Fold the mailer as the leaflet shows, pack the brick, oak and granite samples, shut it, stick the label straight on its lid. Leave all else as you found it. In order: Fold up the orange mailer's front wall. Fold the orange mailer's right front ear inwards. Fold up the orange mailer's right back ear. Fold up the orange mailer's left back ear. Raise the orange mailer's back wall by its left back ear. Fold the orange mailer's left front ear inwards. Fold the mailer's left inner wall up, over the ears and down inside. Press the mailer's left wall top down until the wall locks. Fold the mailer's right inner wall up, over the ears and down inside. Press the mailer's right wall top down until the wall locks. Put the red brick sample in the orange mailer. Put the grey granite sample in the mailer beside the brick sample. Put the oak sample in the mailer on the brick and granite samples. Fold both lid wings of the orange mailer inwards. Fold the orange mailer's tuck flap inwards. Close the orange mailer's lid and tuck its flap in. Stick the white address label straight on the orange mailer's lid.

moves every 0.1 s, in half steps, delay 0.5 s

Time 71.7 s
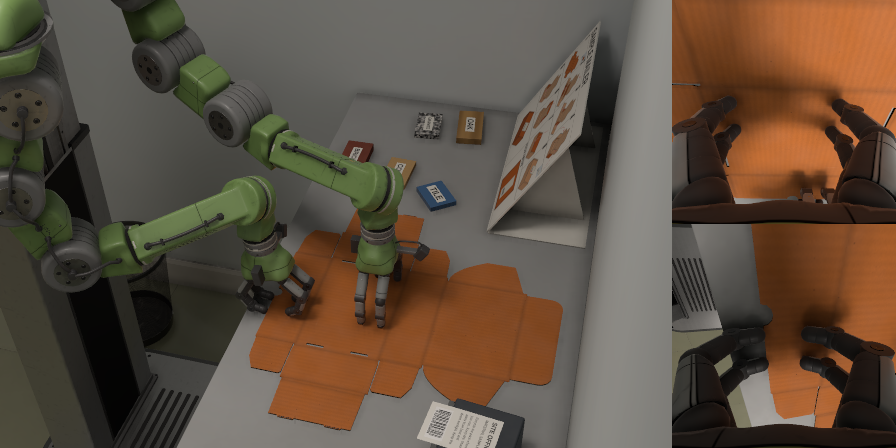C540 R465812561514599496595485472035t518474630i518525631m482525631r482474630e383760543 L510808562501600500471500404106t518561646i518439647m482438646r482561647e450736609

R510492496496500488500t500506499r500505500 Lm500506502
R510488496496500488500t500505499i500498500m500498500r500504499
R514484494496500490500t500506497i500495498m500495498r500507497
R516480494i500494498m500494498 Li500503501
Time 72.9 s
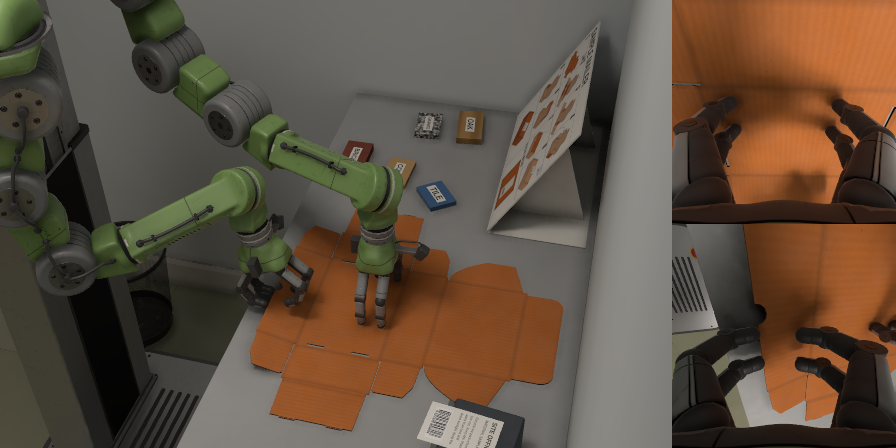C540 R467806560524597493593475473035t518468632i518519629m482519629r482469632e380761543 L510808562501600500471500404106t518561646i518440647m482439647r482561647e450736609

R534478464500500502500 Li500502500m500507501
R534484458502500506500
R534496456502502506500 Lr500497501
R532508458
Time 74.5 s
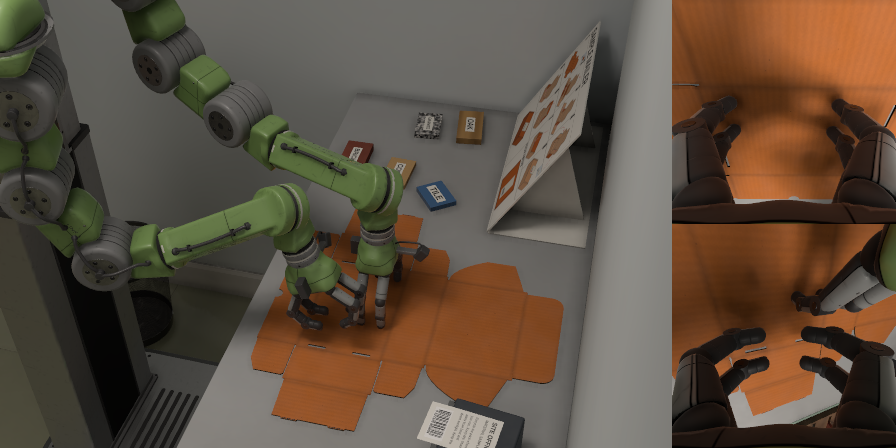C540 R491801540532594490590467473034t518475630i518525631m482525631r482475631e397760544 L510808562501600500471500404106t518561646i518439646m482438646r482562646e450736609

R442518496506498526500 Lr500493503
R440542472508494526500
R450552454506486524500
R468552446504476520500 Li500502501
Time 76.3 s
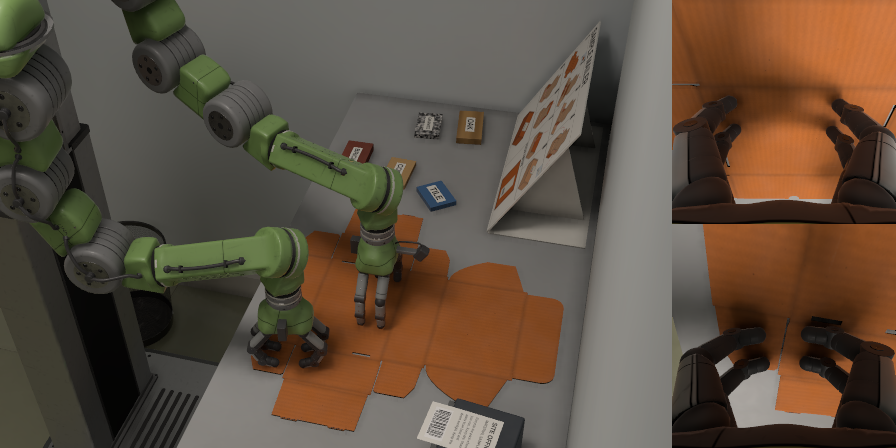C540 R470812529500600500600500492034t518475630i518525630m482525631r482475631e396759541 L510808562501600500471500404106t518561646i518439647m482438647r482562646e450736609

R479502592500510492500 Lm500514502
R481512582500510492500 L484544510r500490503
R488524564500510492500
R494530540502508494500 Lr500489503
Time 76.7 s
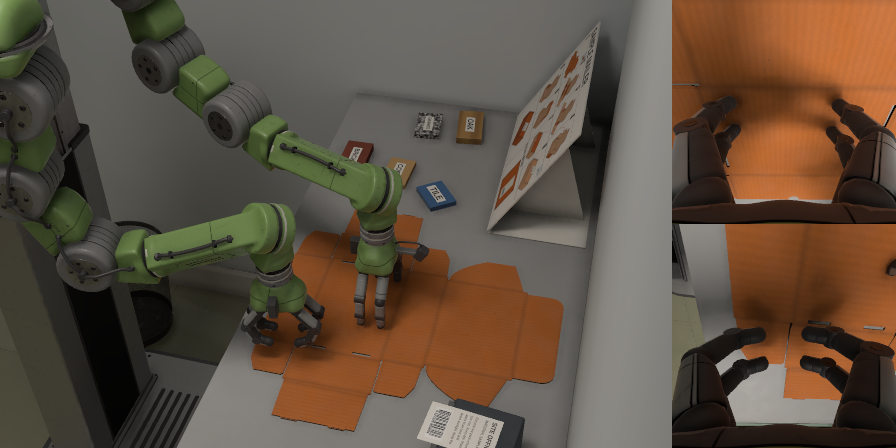C540 R469803536506600499599494485035t518475631i518526631m482525631r482474631e391759543 L510808562501600500471500404106t518561646i518439647m482438646r482562646e449736609

R500528516502506496500 Lm500514503
R502518502 Lm500515503
Lr500488503
hold
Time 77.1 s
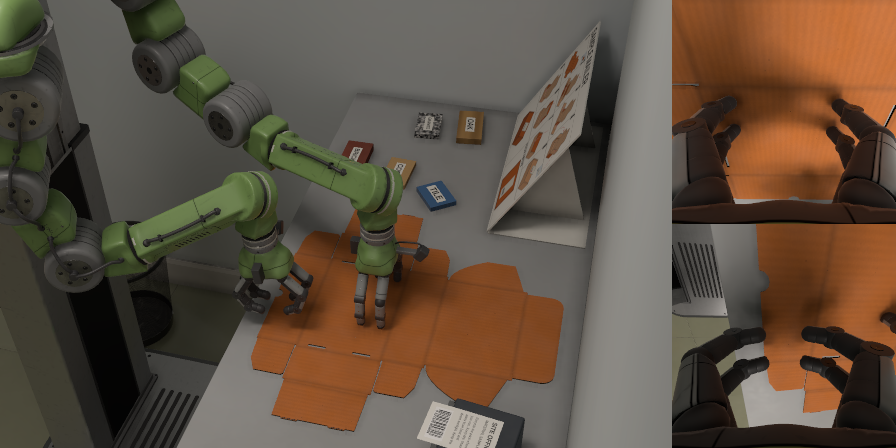C540 R464804555512599496597488478035t518475631i518526631m482525631r482475631e384760544 L510808562501600500471500404106t518561646i518439646m482438646r482562646e450736609

Li500502501
hold
Lm500516503r500487503
hold
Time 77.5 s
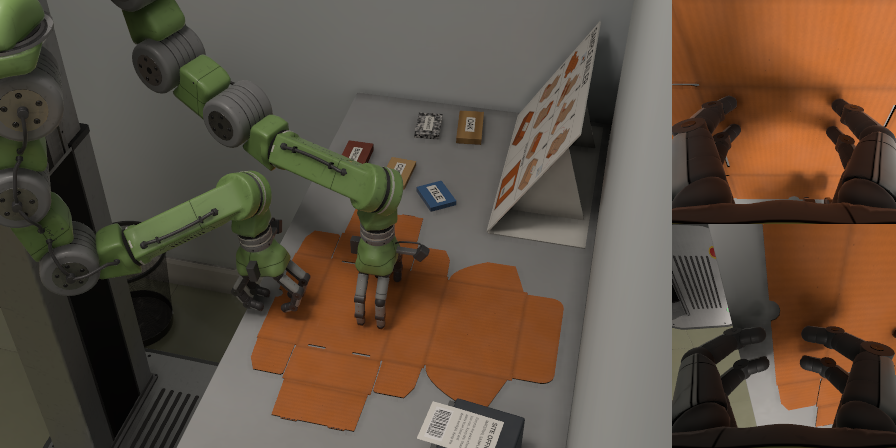C540 R463809560515599495595485473035t518475631i518526631m482525631r482475631e381761543 L510808562501600500471500404106t518561646i518439646m482438646r482562646e450736609

R500502500 Lr500487503
Lr500487504
Lm500517503
hold
Li500502501r500486503
R502504498
R504510498 Lm500518504
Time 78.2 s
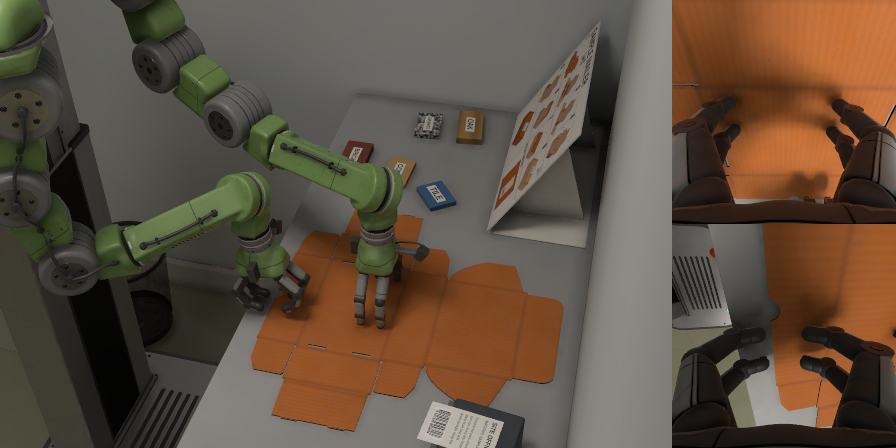C540 R463809560515599496595485473035t518475631i518526631m482525631r482475631e381761543 L510808562501600500471500404106t518561646i518439646m482438646r482562646e450736609

R506516498
R506514498
R508510498 Li500502501
R512506496 Lm500519503
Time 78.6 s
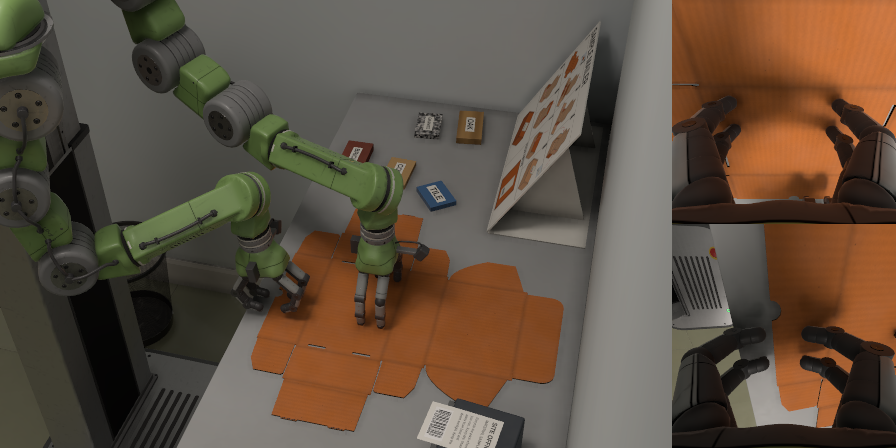C540 R463809560515599496595485473035t518475631i518526631m482525631r482475631e381761543 L510808562501600499471500404106t518561646i518439647m482438646r482562647e450736609

R514504496
R512504496 Lr500486502
R510504496498500498500 Lm500519502
R508500498498500494500t500501500 Lr500485502
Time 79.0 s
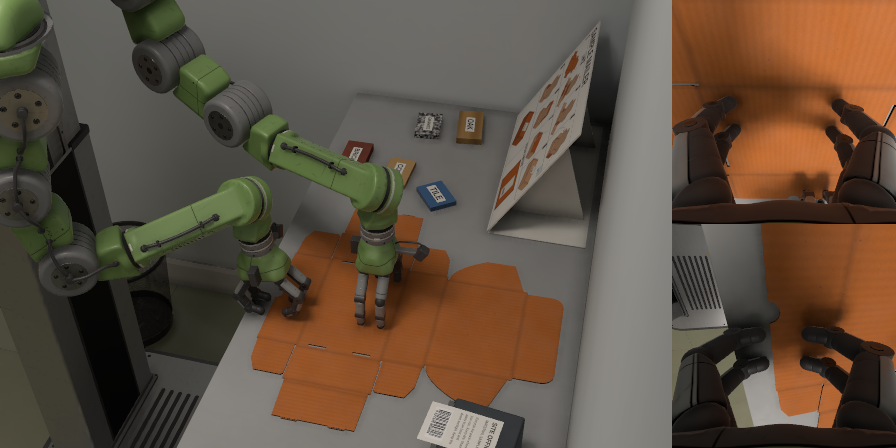C540 R463812560515599496595485473035t518475631i518526631m482525631r482475631e381761543 L510808562501600500471500404106t518561646i518439647m482438647r482561647e450736609

R508498498496500492500 Li500502500m500520502
R508496498496500490500
R508492498496500488500t500503499r500502499
R508488498498500490500r500503499
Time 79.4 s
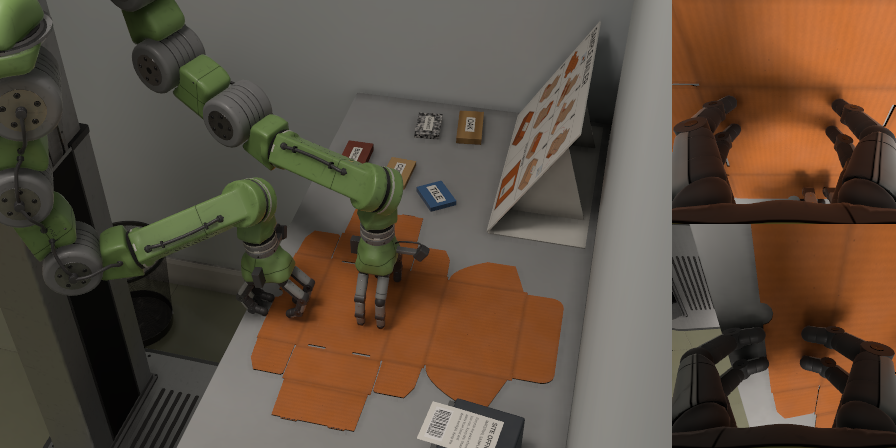C540 R465812559514599496595485473036t518474631i518526631m482525631r482474631e383761543 L510808562501600500471500404106t518561646i518439647m482438647r482561647e450736608

R510486496498500492500t500505498
R514484496498500494500t500506498r500504499 Lm500520502r500484503
R514484496r500505498
R514490496t500508497r500506498 Lm500521502r500483503
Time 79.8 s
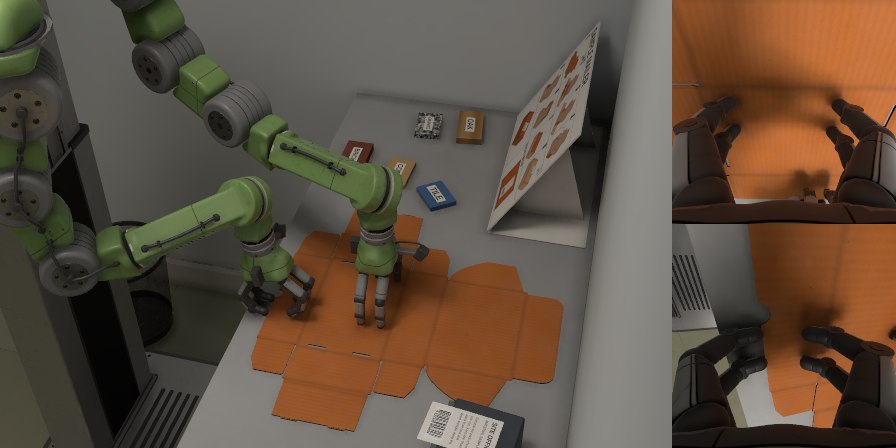C540 R466811559519598494594480473037t518472632i518526631m482525631r482473631e381762543 L510808562501600500471500404106t518561646i518439647m482438646r482562646e450736609

hold
Rt500509496r500507497
Rt500510496r500508497
R514496496t500511496 Lr500482503
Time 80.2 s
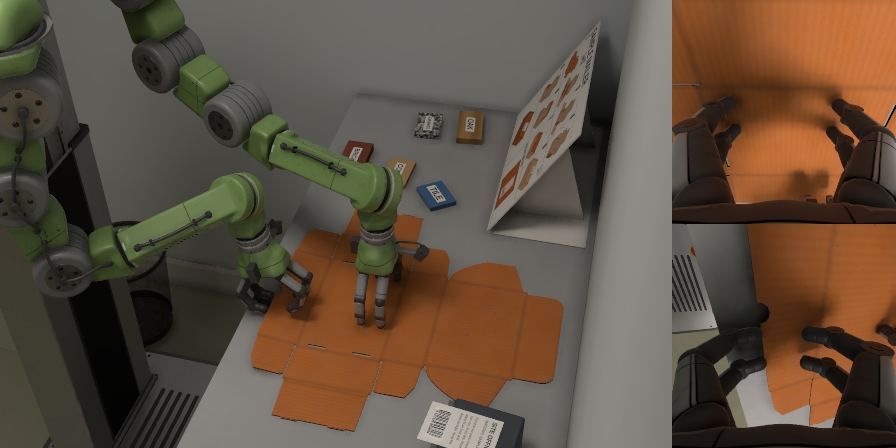C540 R466808559524597493593475474039t518471632i518526631m482525631r482472632e379761542 L510808562501600500471500404106t518561646i518439647m482438646r482562646e450736608

R520486494498500496500r500508497 Lm500521503
R528478492t500511496r500509498
R534472490t500512496
R540470490500500496500r500509497 Lm500521503r500482503
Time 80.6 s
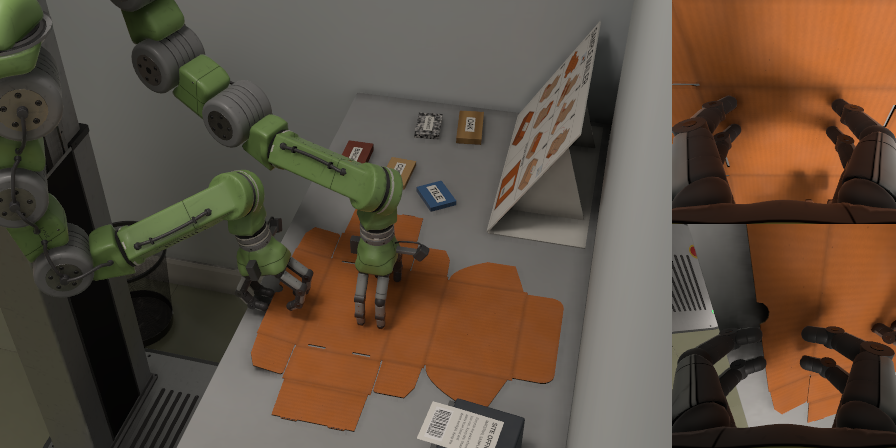C540 R466807559524597493593475474038t518471631i518526631m482525631r482472631e379761542 L510808562501600500471500404106t518561646i518439647m482438646r482562646e450736609

R530474490t500497502r500499501 Li500501500
R528472484t500493503r500495502
R530472474t500493503 Lr500483503
R532474468t500496501
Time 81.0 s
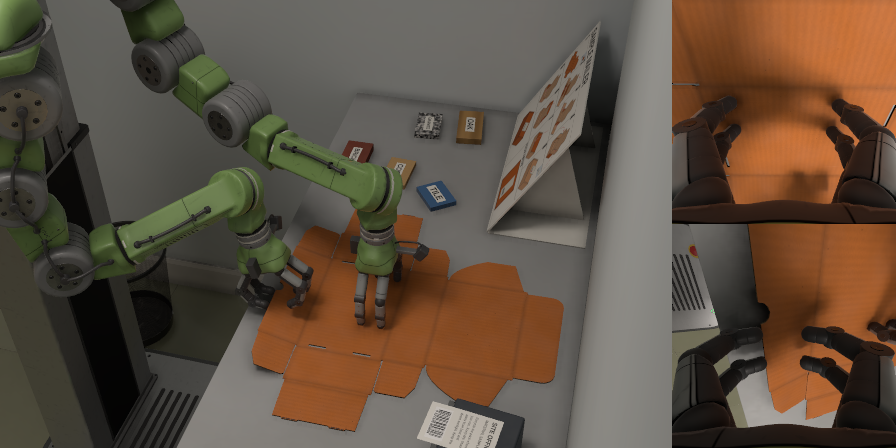C540 R468804558526596492593473474032t518477629i518526631m482525631r482476630e382761543 L510808562501600500471500404106t518561646i518439647m482439646r482561646e450736609

R534480462500500504500r500498500
R536488458500500508500
R534500458
R532512462500500500500
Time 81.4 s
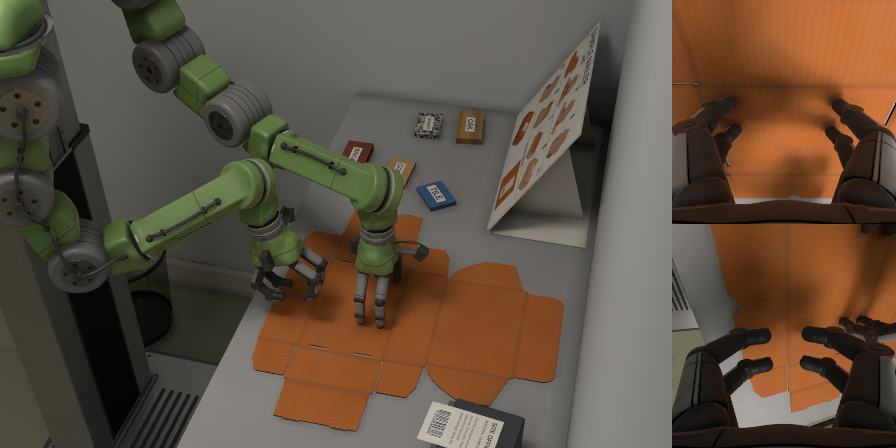C540 R474799556526596493593473474031t518479630i518526631m482525631r482478630e386761544 L510808562501600500471500404106t518561646i518439646m482439646r482561646e450736609

R532518466498502492500 Li500501501
R530520472496502488500
R526520482496500486500
R522518490496500488500 Lm500522503
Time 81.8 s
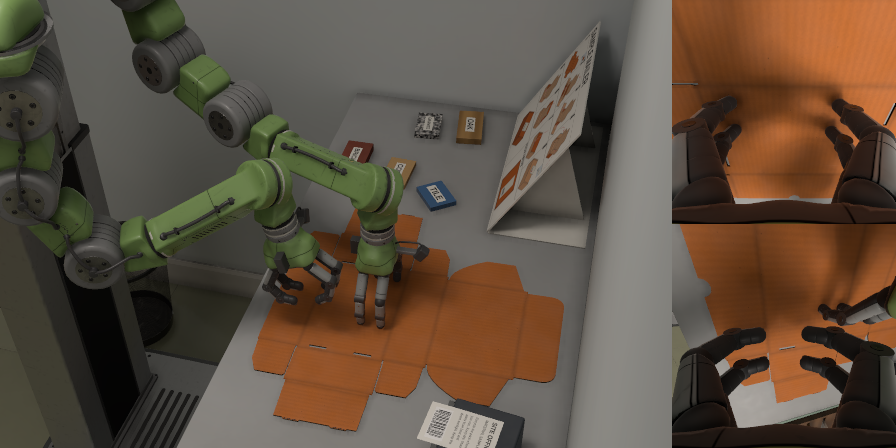C540 R481794548524597493593475474035t518475631i518526631m482525631r482475631e394759545 L510808562500600500471500404106t518561646i518439646m482439646r482561646e450736608

R516514496498500492500
R512510498
hold
R500500500500500502500
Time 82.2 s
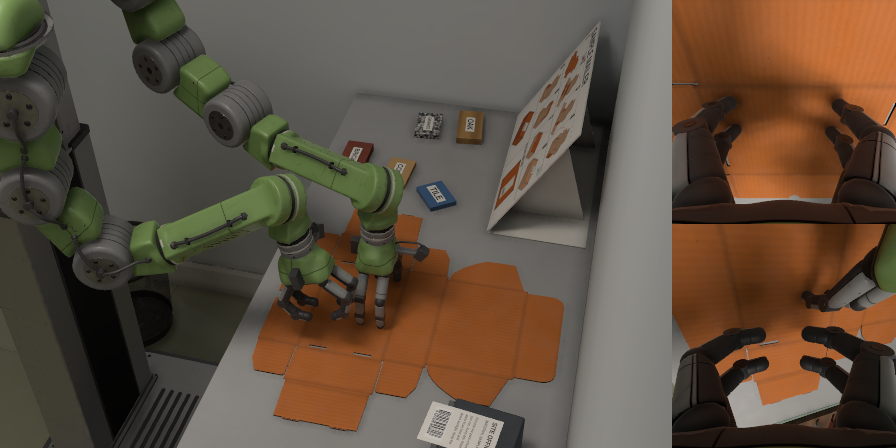C540 R487797541527596492592471474035t518475631i518526631m482525631r482475631e397759544 L510808562500600500471500404106t518561646i518439647m482439646r482561646e450736609

R482492506502500508500
R466488510504500516500
R454494514506500524500
R446508508508498526500 Li500501500
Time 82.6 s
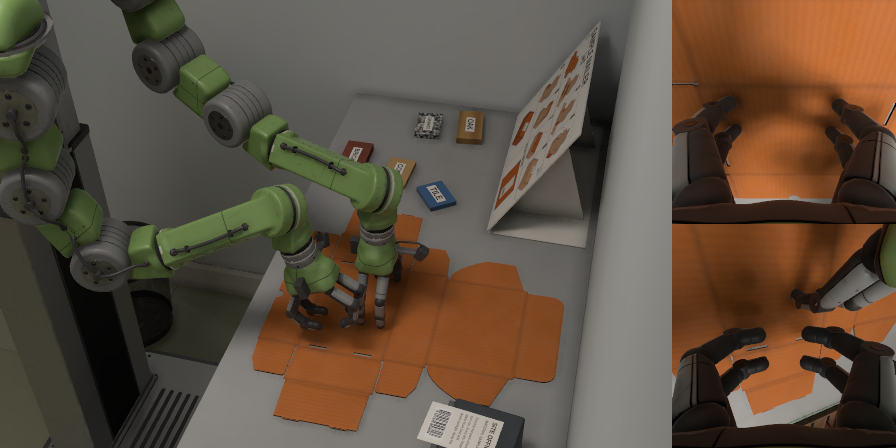C540 R491800540533594491590466475035t518475631i518526631m482525631r482475631e396760544 L510808562501600500471500404106t518561646i518439647m482439647r482561646e450736609

R440530484508496526500
R444548460506490526500
R462554446504482522500
R480548448502476518500
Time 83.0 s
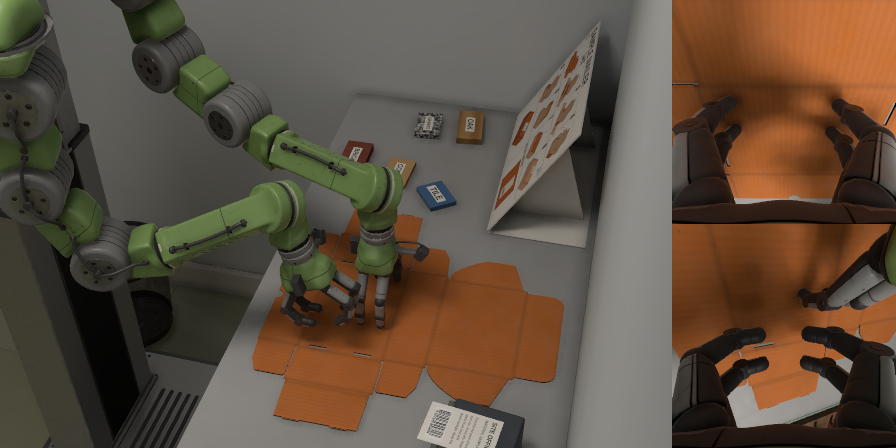C540 R487799541528596492592471474035t518475631i518526631m482525631r482475631e396760544 L510808562501600500471500404106t518561646i518439647m482439647r482561646e450736609

R490536460502476512500
R496524472500482508500
R498514486500492504500
hold
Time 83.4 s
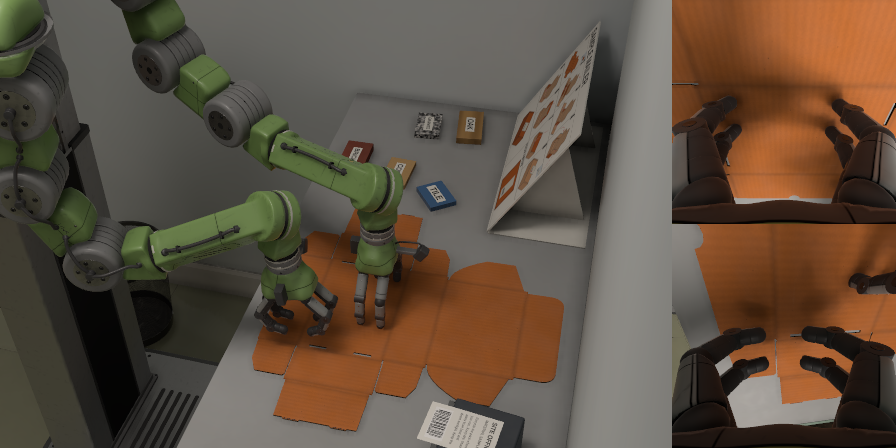C540 R474804538510599497597490477035t518475631i518526631m482525631r482475631e394760543 L510808562501600500471500404106t518561646i518439647m482439646r482561646e450736608

hold
R500490502498490502500
R500474504498476502500i500499500
R498462514498450500500
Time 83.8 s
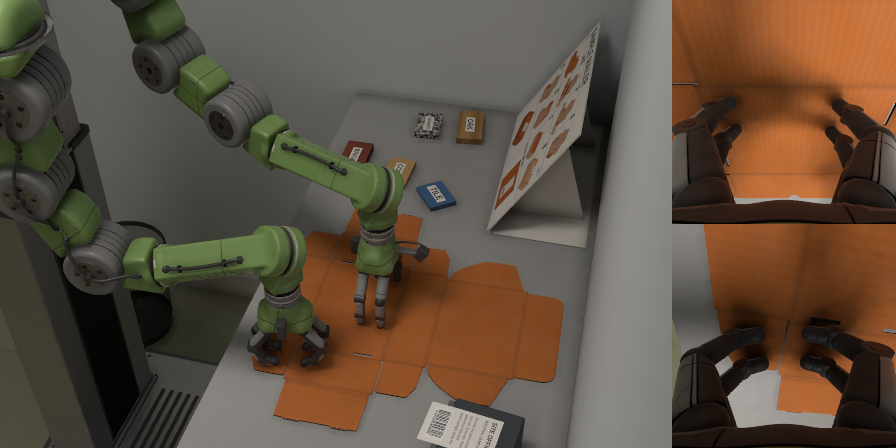C540 R471812529501600500600499493035t518475631i518526631m482525631r482475631e395759541 L510808562500600500471500404106t518561646i518439647m482439646r482561646e450736609

R494464526498428500500
R490474534498414500500 Lr500484503
R488484536498408500500
R488490536498406500500 Li500500501
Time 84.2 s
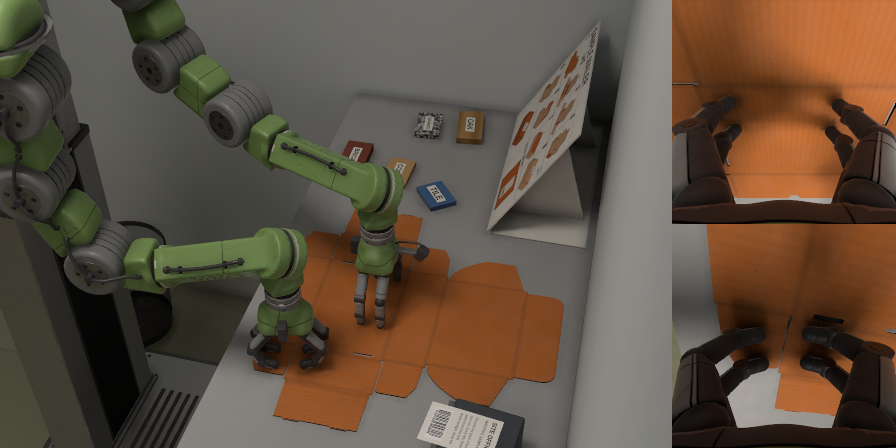C540 R470811528500600500600500497035t518475631i518526631m482525631r482475630e396759541 L510808562500600500471500404106t518561646i518439647m482439646r482561646e450736608

R488492536498408500500
R490494538496408500500
R492496538496406498500
R494500536496406500500
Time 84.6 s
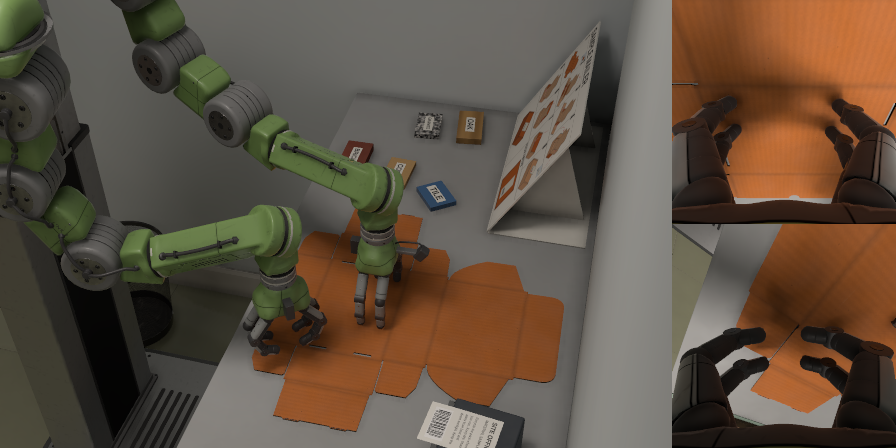C540 R469804533501600498590500544034t518475631i518525631m482525631r482475630e394758542 L510808562500600500471500404106t518561646i518439647m482439646r482561646e450736608

R494504534494408500500
R496506534494408500500
R498508536494408500500 Li500500499
R498510536492408498500
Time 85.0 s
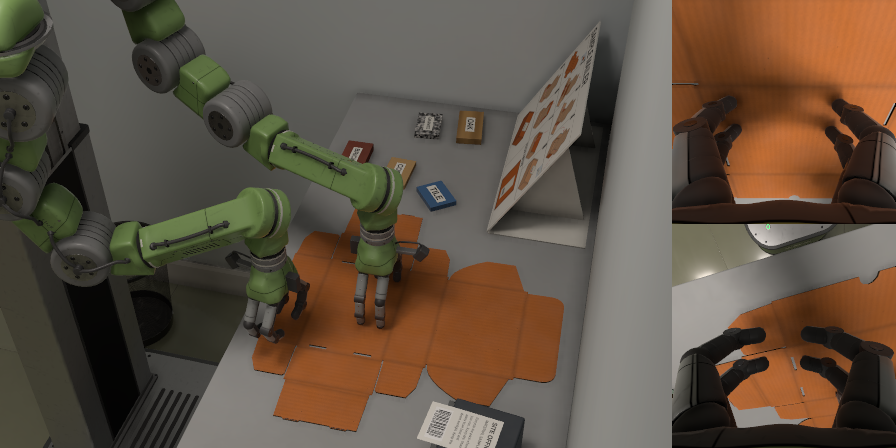C540 R466802541504600497541501591034t518475631i518525631m482525631r482475630e389756543 L510808562501600500471500404106t518561646i518439647m482439647r482561647e450736609

R500510534492408498500
R500516532492410498500
R500524528492418498500
R500528522494438498500
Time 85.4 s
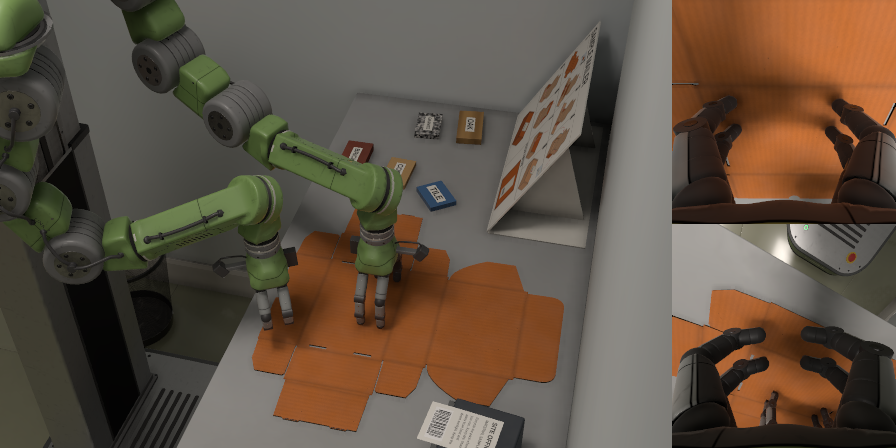C540 R464802549507600496473506596034t518475631i518525631m482525631r482475630e386755544 L510808562501600500471500404106t518561646i518439647m482439647r482561647e450736609

R502528512496460498500
R504518506498482500500
hold
R502502500500500500500
